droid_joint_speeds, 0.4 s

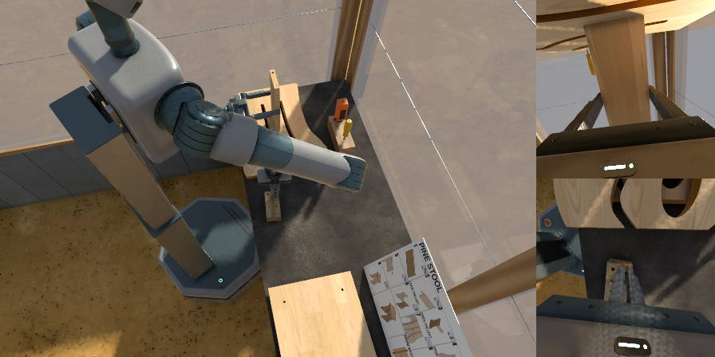R joints 54 37 -126 112 32 -58 50, 307 -206 759, 0 0 -100, 80 -60 0, 6. L joints 3 28 -54 91 69 29 132, 545 57 919, 87 -49 1, 49 87 4, 100. Torso joints 932. Base. Camera -110 -730 2099, 29 39 -88, 75 -66 -5

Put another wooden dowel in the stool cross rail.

[0.00, 0.05, 0.07, 0.12, -0.03, -0.13, -0.02, 1.00, 0.03, -0.01, -0.05, -0.07, -0.04, 0.05, 0.10, 0.30, 0.000, 0.000, 0.000, 0.000]
